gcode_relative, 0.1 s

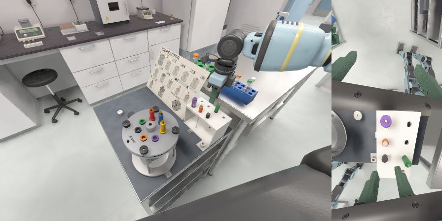R 511 -327 255, 0 0 -100, 59 -81 0, 30. L 308 411 386, 0 0 -100, 0 -100 0, 110. Base. Head -16 46. Camera 157 -22 619, 67 -19 -72, -27 -96 0

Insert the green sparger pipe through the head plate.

T1 G91 G1 X4.3 Y-14.7 Z-6.2 A0.2 B0.0 C0.9 S30.4
